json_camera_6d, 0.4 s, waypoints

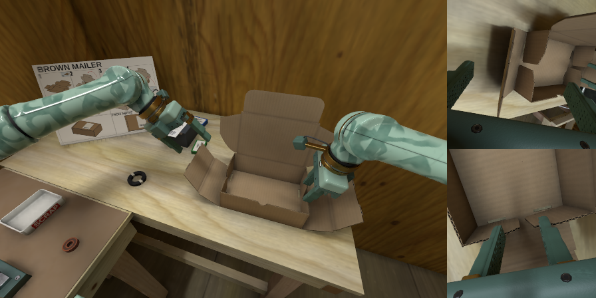R 227 108 476, -12 64 76, 30 -71 64, 42. L -92 -17 513, 60 59 54, 77 -27 -57, 110. Base. Head 16 42. Camera 480, 0 -74 -67
{"right": {"position": [0.227, 0.108, 0.476], "rotation": [-0.947, -0.302, 0.112, 0.301, -0.706, 0.641], "gripper": 0.042}, "left": {"position": [-0.092, -0.017, 0.513], "rotation": [0.189, -0.762, 0.620, 0.774, -0.273, -0.572], "gripper": 0.110}, "base": [0.000, 0.000, 0.000], "head": [0.280, 0.741]}

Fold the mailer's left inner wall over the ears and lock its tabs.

{"right": {"position": [0.226, 0.121, 0.481], "rotation": [-0.944, -0.302, 0.133, 0.302, -0.629, 0.717], "gripper": 0.043}, "left": {"position": [-0.138, 0.006, 0.557], "rotation": [0.130, -0.764, 0.632, 0.642, -0.421, -0.641], "gripper": 0.058}, "base": [0.000, 0.000, 0.000], "head": [0.280, 0.741]}
